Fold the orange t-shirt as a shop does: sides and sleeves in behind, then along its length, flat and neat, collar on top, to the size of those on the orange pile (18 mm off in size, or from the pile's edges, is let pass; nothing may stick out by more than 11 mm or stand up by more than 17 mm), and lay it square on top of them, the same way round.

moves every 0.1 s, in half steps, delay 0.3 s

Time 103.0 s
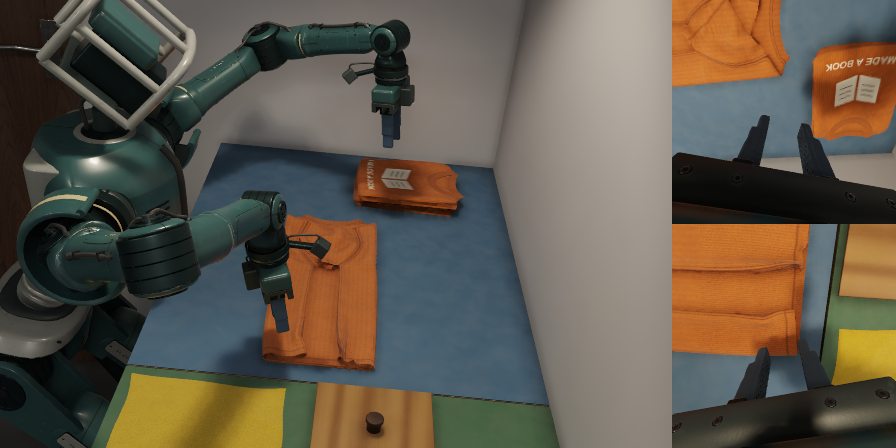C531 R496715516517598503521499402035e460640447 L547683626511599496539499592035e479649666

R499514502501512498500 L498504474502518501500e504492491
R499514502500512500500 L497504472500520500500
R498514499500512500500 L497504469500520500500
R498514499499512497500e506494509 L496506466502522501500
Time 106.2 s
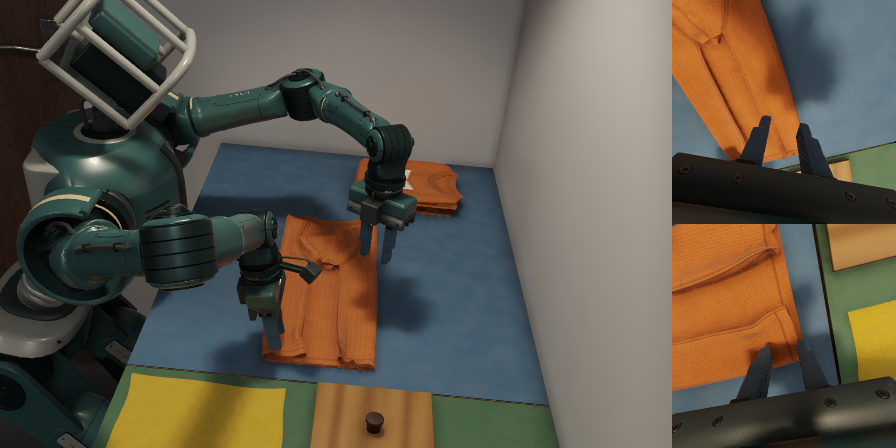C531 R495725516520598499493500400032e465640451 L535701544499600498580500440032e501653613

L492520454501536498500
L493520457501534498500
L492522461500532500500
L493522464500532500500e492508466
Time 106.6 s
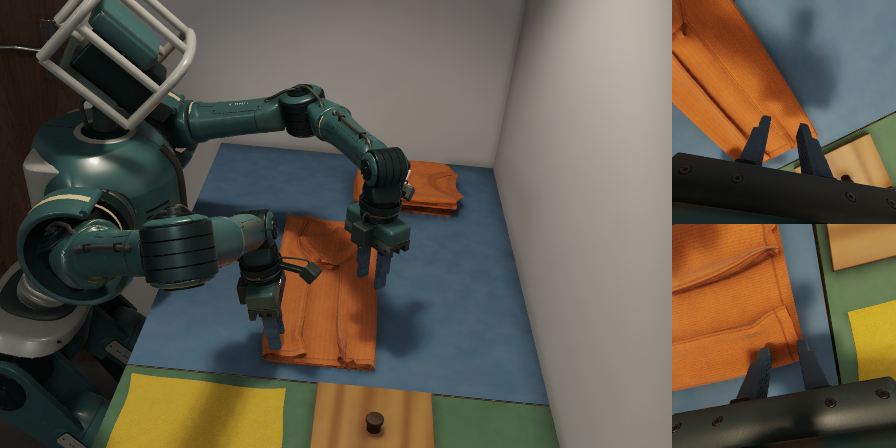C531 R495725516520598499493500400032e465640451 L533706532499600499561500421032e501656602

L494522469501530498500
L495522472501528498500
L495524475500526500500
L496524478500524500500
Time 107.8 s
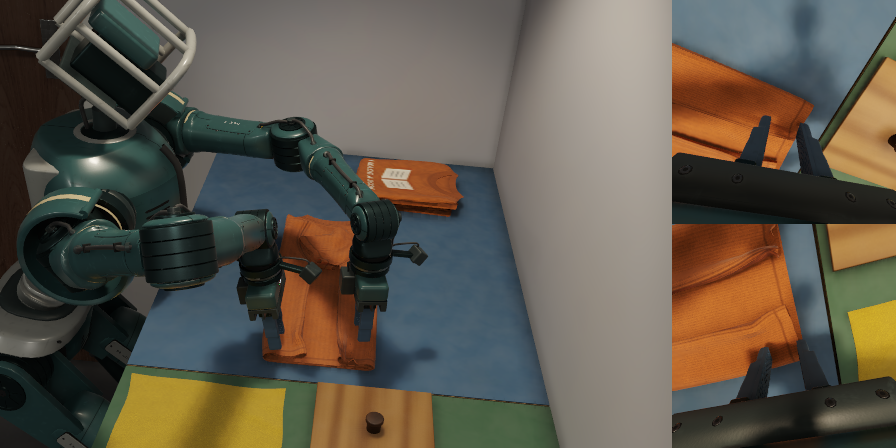C531 R494725516520598499493500400032e465640451 L530720516499600501508501400032e497666584

L499512494500512500500
L499512494500510500500
L499510494500506500500
L499506497500506500500
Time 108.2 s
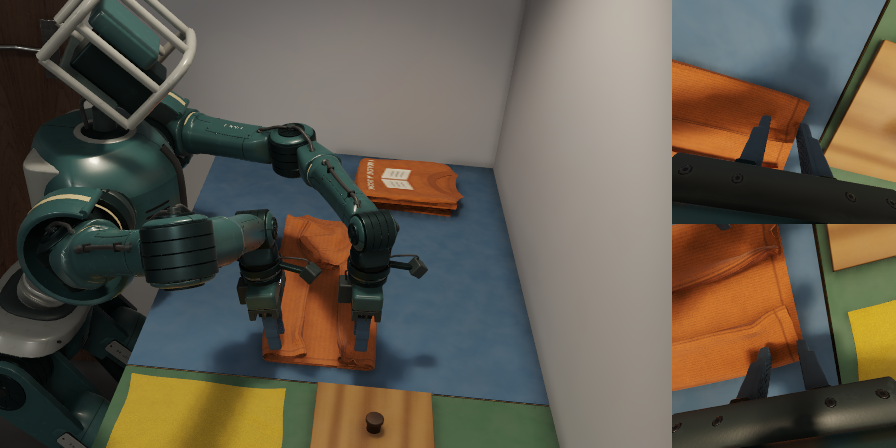C531 R495725516520598499493500400032e465640451 L529723514500600500498500400032e497668582

L498504499
L500502500500502500500
L500502500
hold
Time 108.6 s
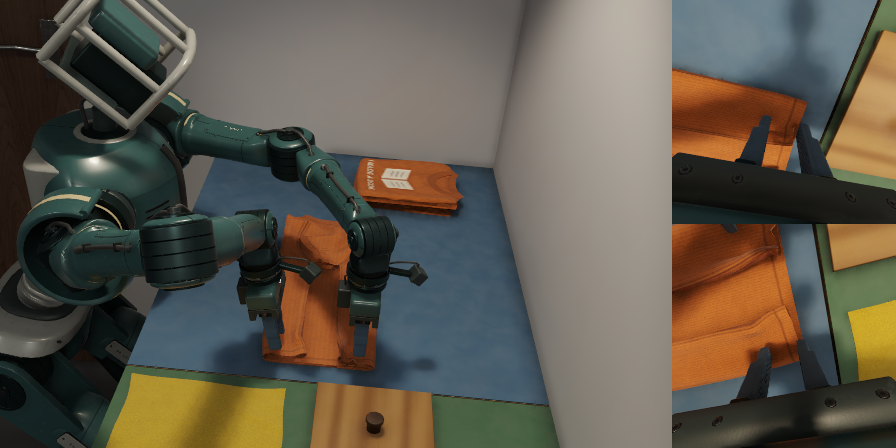C531 R495725516520598499493500400032e465640451 L529725513500600500493500400032e496669581

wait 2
R500502500 L500502500
R501506498 L501504498
R501510498 L501508498
R501512498500502500500 L501512496
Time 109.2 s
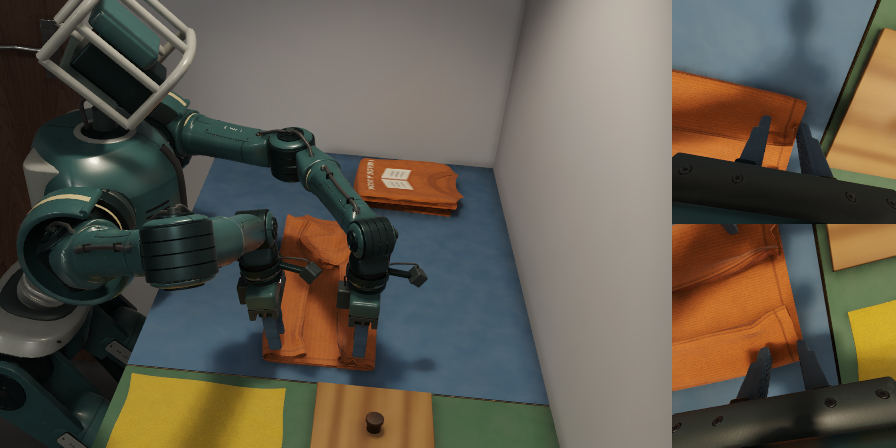C531 R495725516520598499493500400032e465640451 L529725513500600500492500400032e496669581

R500514500 L501514496
R500514500 L501514496
R500510500498500499500 L501510498
R500506500 L501506498
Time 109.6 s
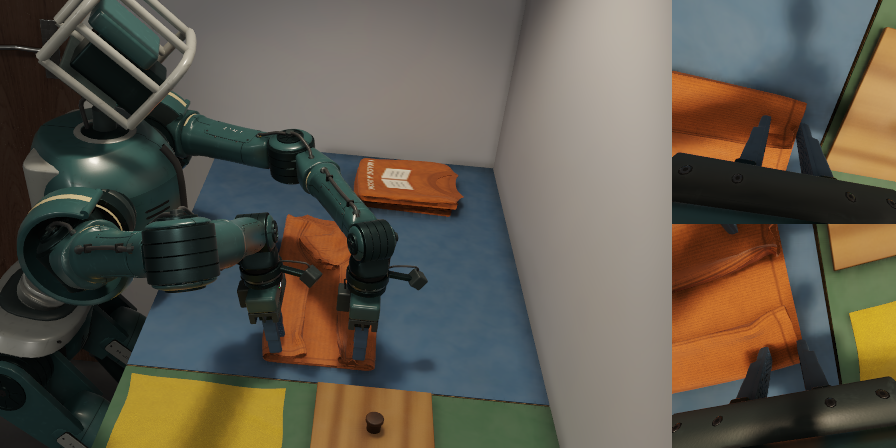C531 R495727516520598499492500400032e466641451 L529727512500600500492500400032e496670580

L500504500
hold
L500500500
hold
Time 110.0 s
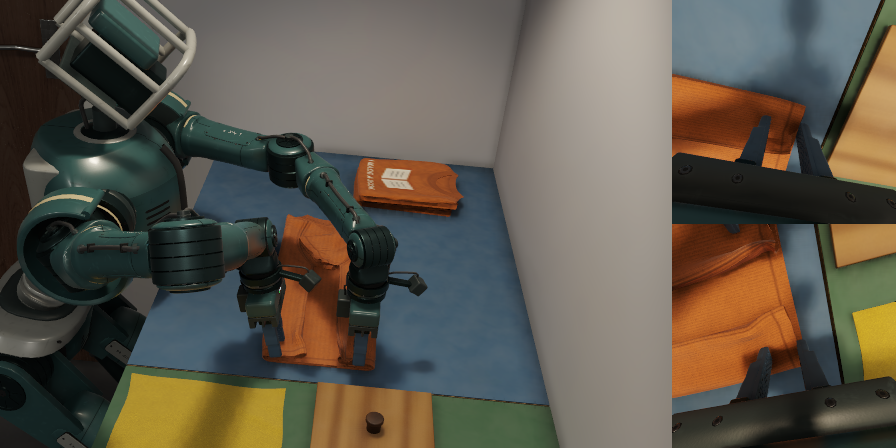C531 R495729516521598498492499400032e467641452 L529729512500600500492500400032e496672579

R501502498
R501504498 L500504500
R500508500 L500510500
R500510500 L500512500
R500510500 L500512500
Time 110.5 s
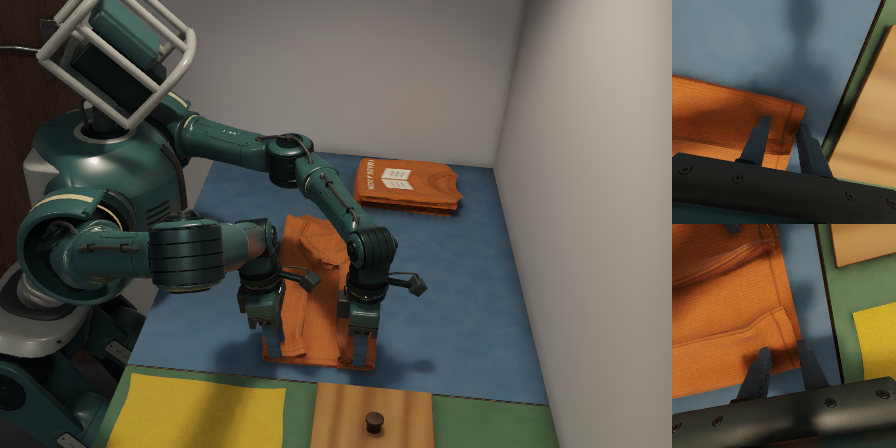C531 R495730516521598498492500400032e467641452 L529729512500600500492500400032e496672579

R503510499 L500510500
L500508500
R501506498 L500508500
hold
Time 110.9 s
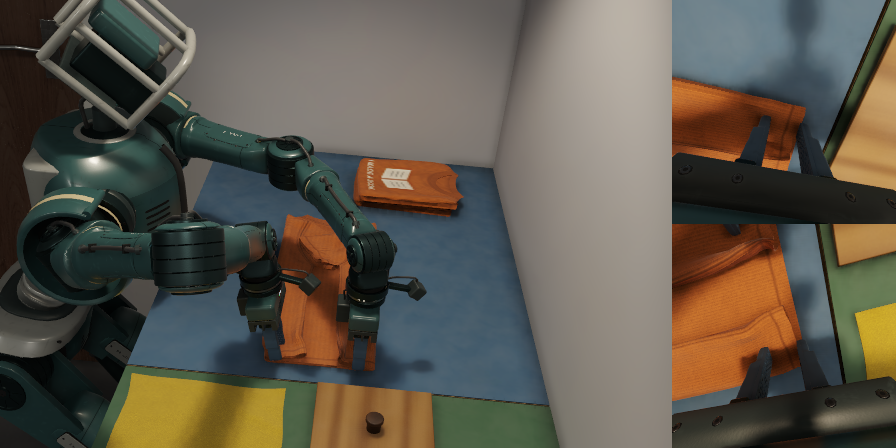C531 R495731516521598498492500400031e468642452 L529732512500600500492500400032e496673579

R500506500
L500506500
hold
R500506500500500500495 L500506500500500500494
L501506503
R501504503500500500493 L501506506500500500493
R501506506 L501506506
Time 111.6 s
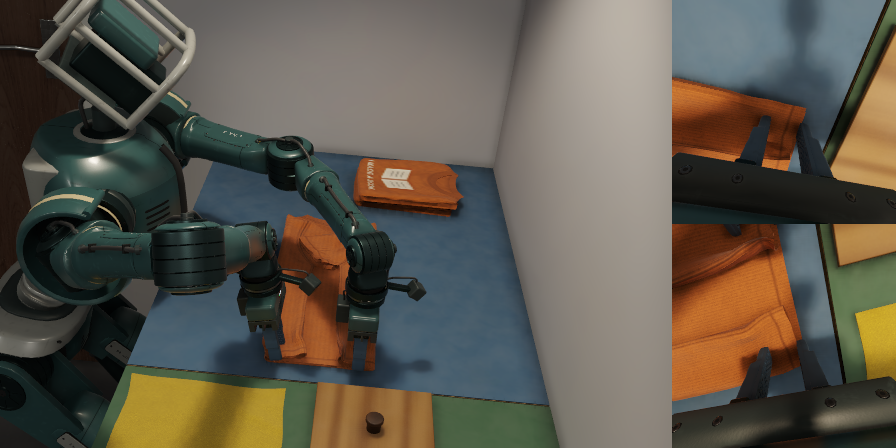C531 R495731516521598498492500400031e468642452 L529732512500600500492500400032e496673579

R501506506500500500494 L502506508502500501493
R500506507 L502506508
R500506507502500501494 L502506508500500500495
R500506507 L502506508
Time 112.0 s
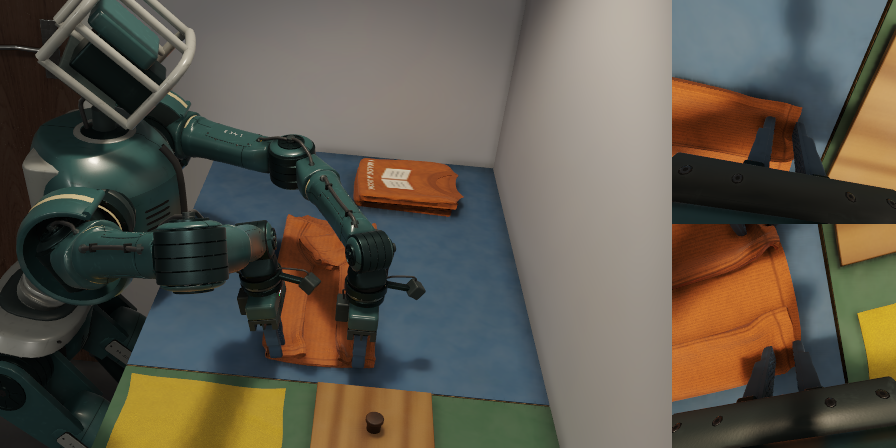C531 R495731517522598498492500400019e468642453 L529732512500600500492500400018e497673581

R501506506499500502496 L502506508502500501496
R501506506 L503506507502500501500
R499504504500500500497 L501506506500500500497
R501506503
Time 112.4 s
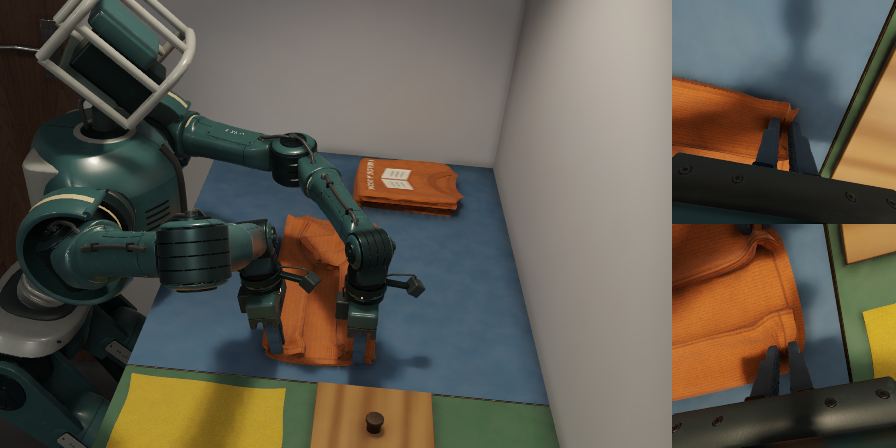C531 R495731518522598498492500400009e469642453 L529732514501600500492500400008e497673582

R500506500500500500497 L502506501502500501497
hold
R500506500
hold
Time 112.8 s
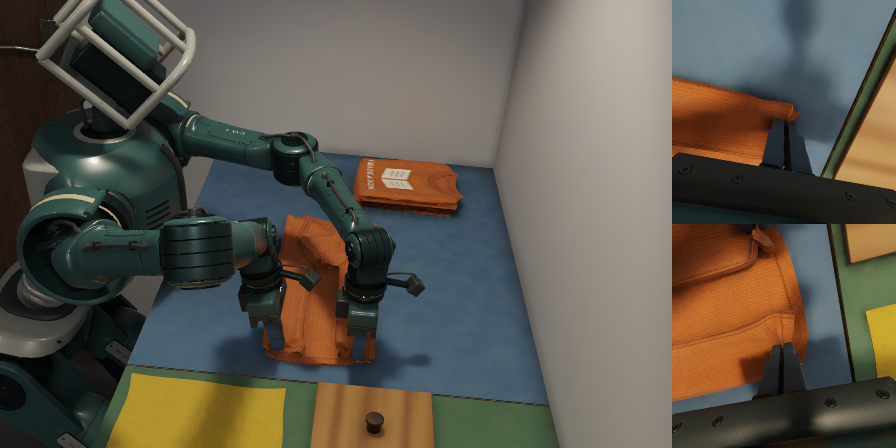C531 R495731519522598498492500400002e470642455 L529732515501600500492500400003e498673583

hold
hold
L502508501
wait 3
R500506500502500501510 L502506501500500500510
R500504500502498504507 L500504500500500500506
R499504497502498504506 L501504498500498500510
R499504494 L501504496
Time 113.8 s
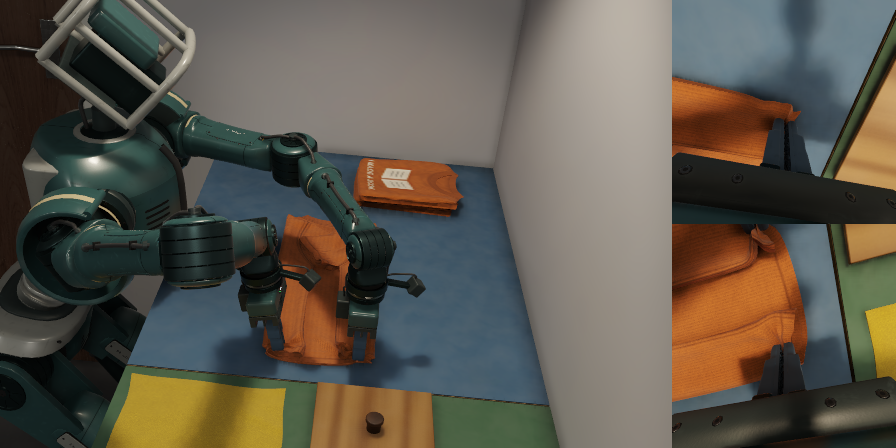C531 R495731519522598498492500400002e470642455 L529732515500600500492500400003e498673583

R498504492500500500507 L502504494500500500506
R498504492 L502504494
R500504493499500502506 L501502496500500500506
R500504493 L500502493
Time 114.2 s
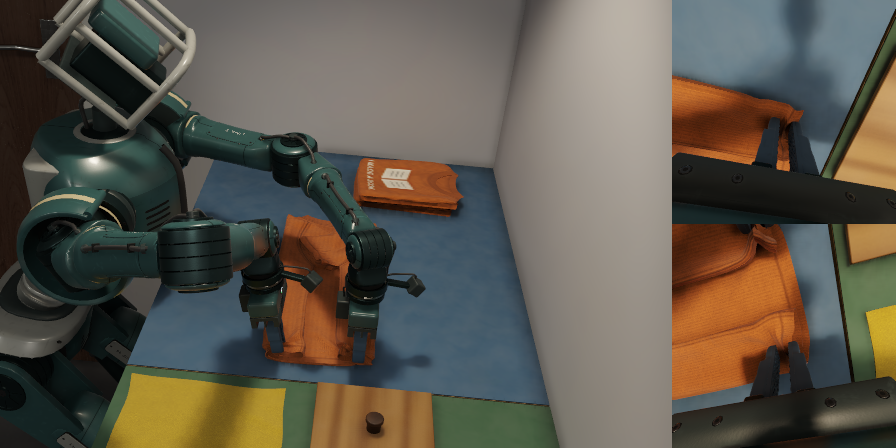C531 R495731518520598499492501400013e469643453 L529732514500600500493500400013e497673582

R500504493500500500505 L500504493500500500505
R498502492 L500504493
R498502492500500500506 L501502496499500502506
R500504493 L500502493
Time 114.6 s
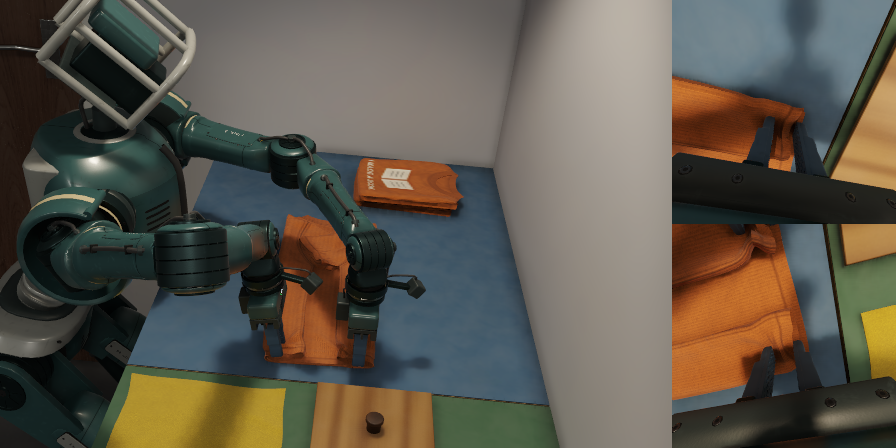C531 R495731517520598499493500400023e469643452 L529732513500600500493500400023e497673581

R499502494500500500506 L500504493500500500505
R500502493 L500502493
R500502493500500500505 L501502496500500500505
R500502493 L502504494
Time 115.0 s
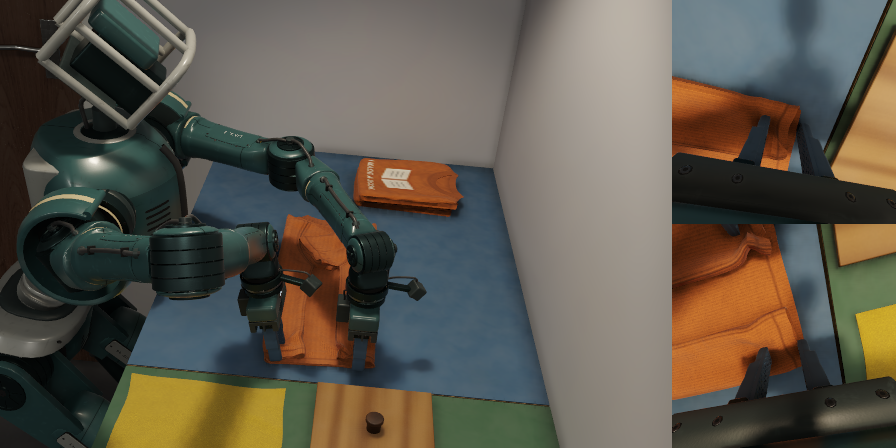C531 R495731516520598499492501400033e467643451 L529732512500600500493500400034e496674579

R499504494502500501500 L501504496503500499500
R499506497506500499500 L499504497506500499500
R501506498507500500500 L498504499506500499500
hold
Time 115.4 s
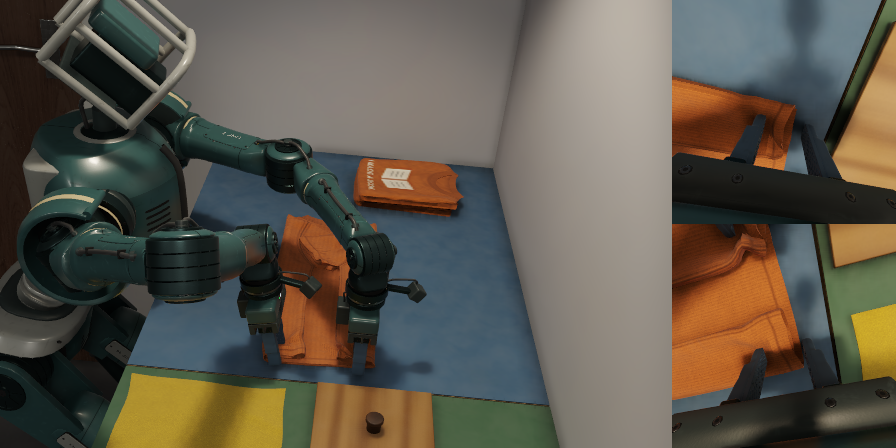C531 R495731514520598499492501400044e466644449 L529732511500600500492500400044e495674578

hold
hold
L500494500
L502490501502502501500
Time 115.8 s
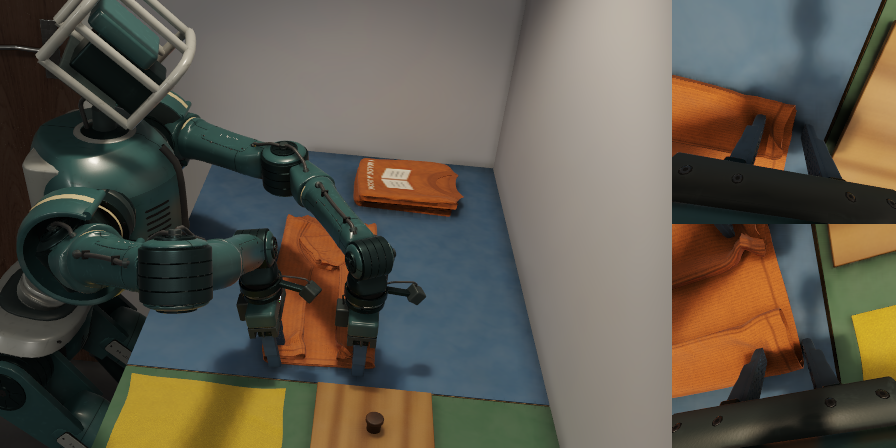C531 R495731514520598503492505400044e465645447 L529732510501600504493504400044e494674575

L502492508504502501500e500508500
L499496512506500499500e504516501
L502500511506500499500e502514501
L501504503503500499500
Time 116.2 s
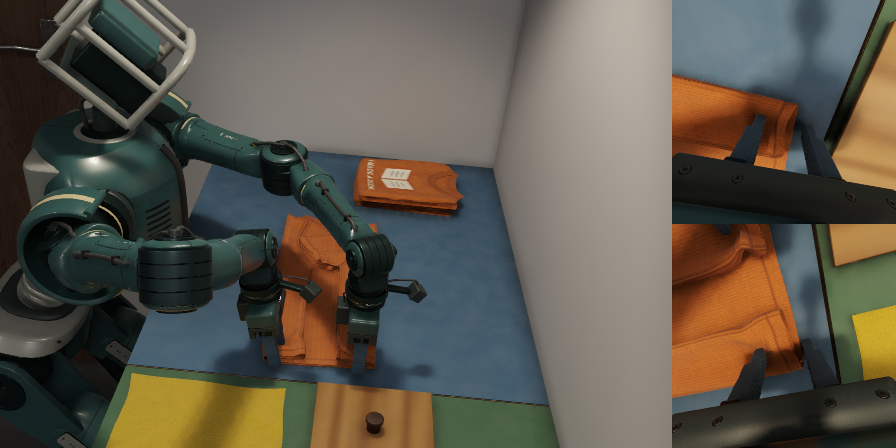C531 R495731514520598503493505400044e464645447 L529731511500600505492505400044e493673575

L500504500
hold
hold
hold
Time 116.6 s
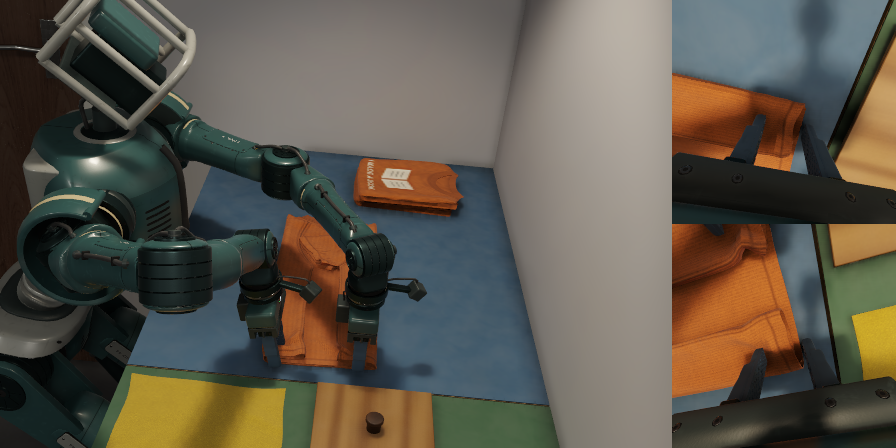C531 R495731514520598503493505400044e464645447 L529731512501600507492507401044e494676575

hold
L500504500
R500506500 L500506500
L500508500
L500508500
L502508501
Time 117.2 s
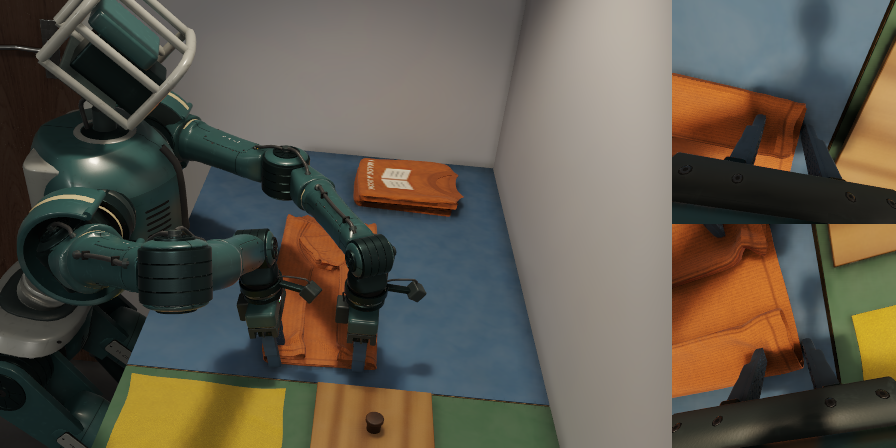C531 R495731514520598503492505400044e464645447 L529731512501600507492507401044e494676575

R500504500501500498495 L502508501502500501495
R501506503504500498500 L502508504
R501506503507502497493 L501506506503500499493
R501506506 L502506508
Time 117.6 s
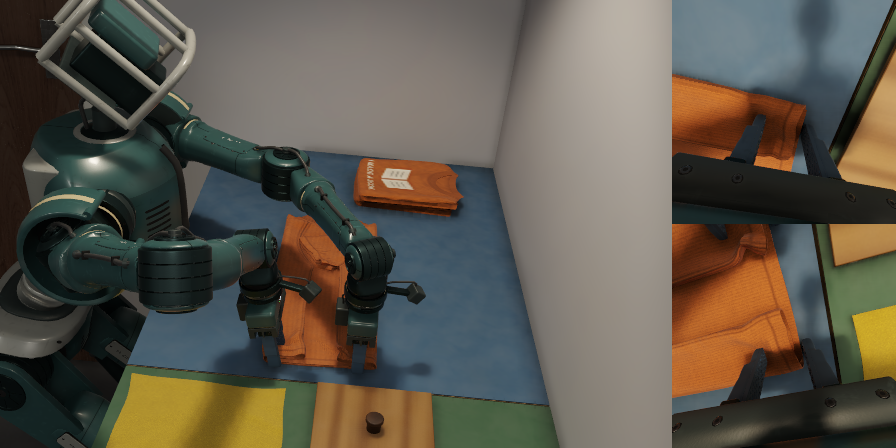C531 R495731514520598504492505400044e465645447 L529732513501600507492507401044e494677575

R499506504503500499495 L501506506503500499495
R501506506 L503506507504500501500
R501504506503500502495 L501506506504500501495
R502504508504500501500 L502506508
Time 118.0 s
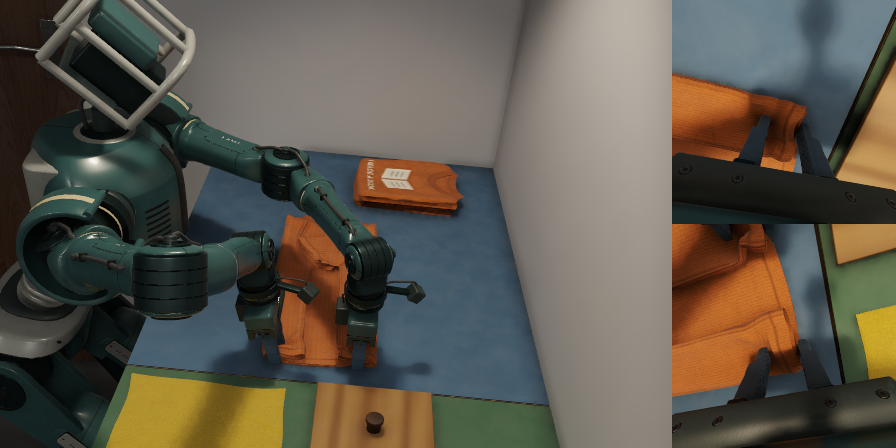C531 R495731515522597507492509401031e463646445 L529732514501600509492509401031e494677575

R500504507504500501495 L502506508504500501494
R500506507506500499500 L502506508
R499506504504500501497 L501506506503498499500
R501506503
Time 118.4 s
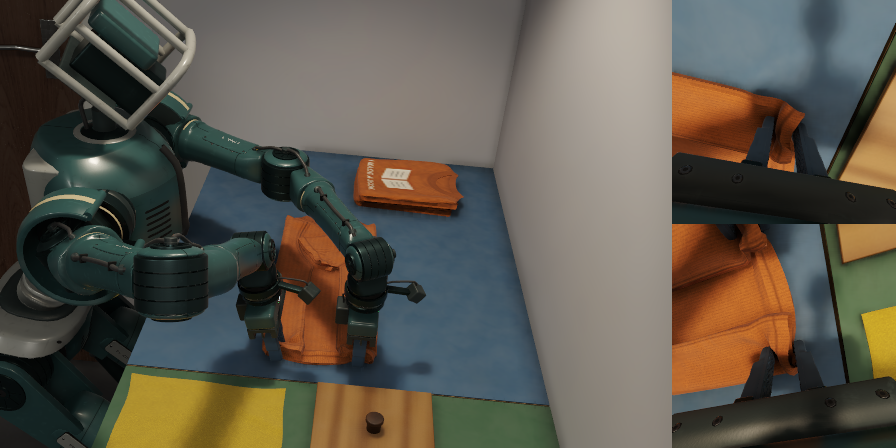C531 R495731516522597510492512401022e463647445 L529732515501599511492512401021e494677575

hold
hold
hold
hold
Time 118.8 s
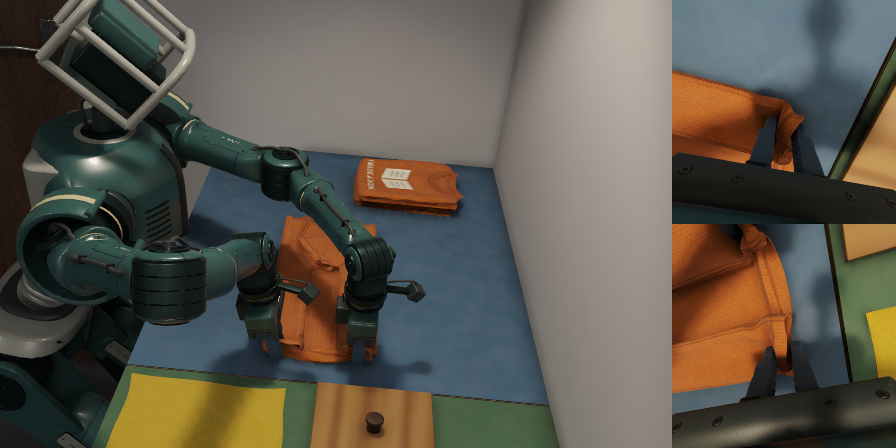C531 R495731517522597512492514401018e463648444 L529732515501599513493513401020e494677575

R501506503502500501497 L502506504500500500495
hold
R501504503500500500494 L502506504502500501492
R501504506 L502506504
R499506504500500500496 L501506506500502500495
R499506504
R501506503 L502506504
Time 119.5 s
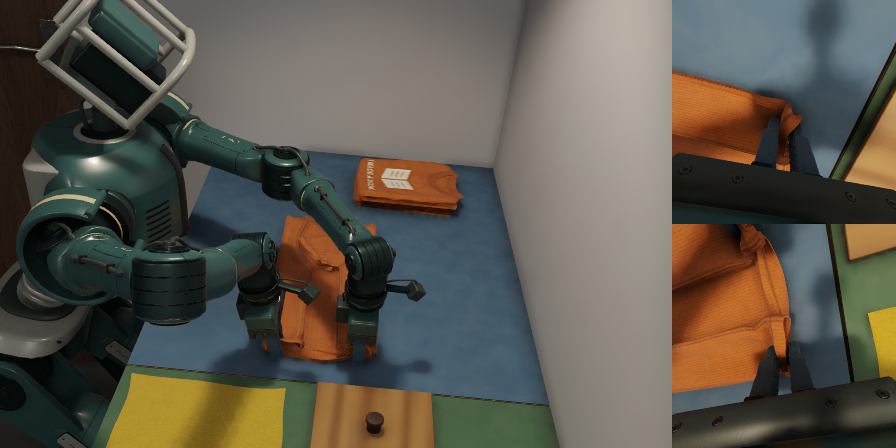C531 R495731517522597512492514401012e463648445 L529732516501599513493513401012e494677575

L501504503
R499504502
L501506503
hold
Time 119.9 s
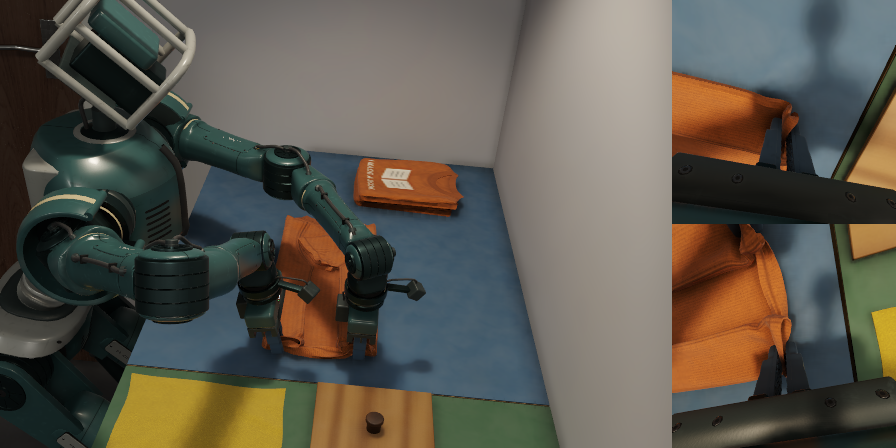C531 R495731518523597512492514401008e464648445 L529732517501599513492513401008e494677576

hold
hold
R500506500
hold
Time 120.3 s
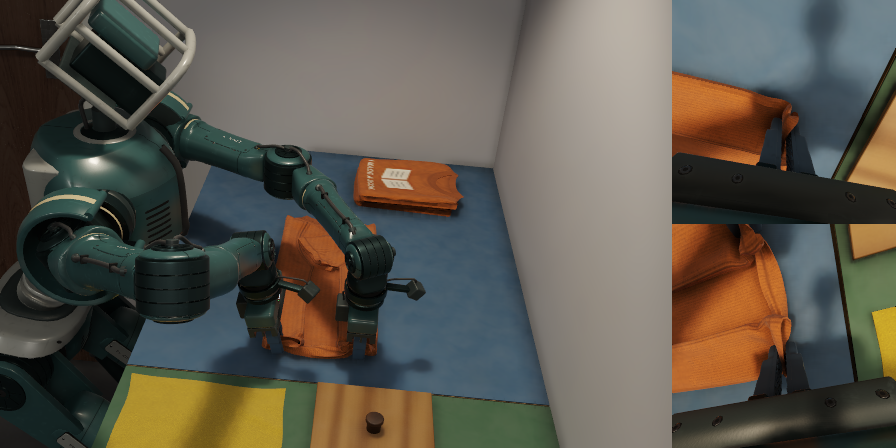C531 R495731518523597512492514401008e464648445 L529732517501599513492513401007e495677577

hold
hold
hold
R499504502
hold
hold
R500506500
L502504501
hold
R500504500 L502506501
hold
hold
hold
R500506500
hold
hold
hold
R500504500
hold
hold
hold
R500506500 L502504501
hold
L502506501
R500504500
hold
hold
hold
hold
R500506500
hold
hold
R500504500
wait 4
R500506500
hold
hold
R500504500
hold
hold
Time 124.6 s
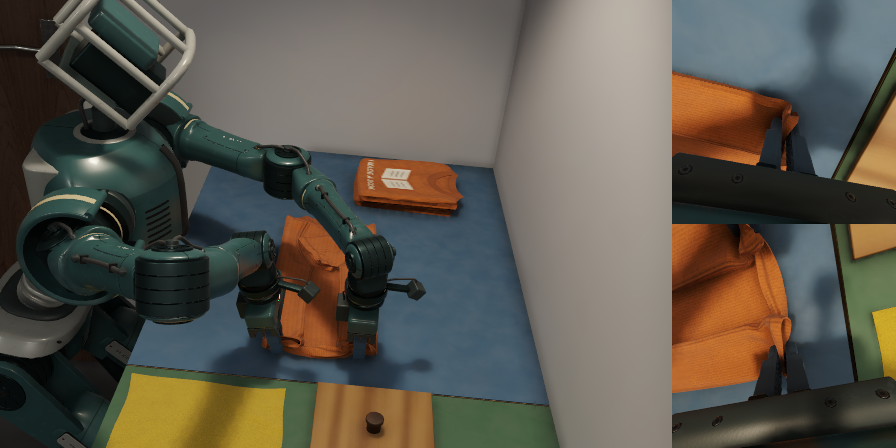C531 R495731518523597512492514401008e464648445 L529732517501599513492513401007e495677577

hold
L502504501
R500506500
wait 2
R500504500499500502497 L501504503502500501497
hold
L500504500500500500497
hold
R500504500500500500497
hold
